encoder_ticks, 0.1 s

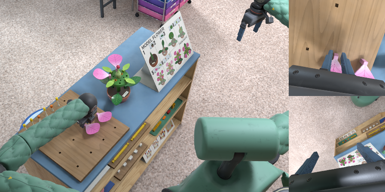R joints 37 102 -12 112 -71 110 -160, 494 -651 429, 0 0 -100, 0 100 0, 110. L joints 94 42 -106 114 74 -77 -87, 729 135 53, 21 6 -98, 30 -95 0, 24. Torso joints 616. Camera -77 450 1293, 48 -42 -77, -60 -80 5
2472,3209,1912,3318,1245,3296,227,110,3120,2525,844,3350,2891,1174,1058,24,616

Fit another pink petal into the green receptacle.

2473,3210,1911,3319,1245,3296,227,110,3111,2523,841,3348,2882,1179,1062,24,616
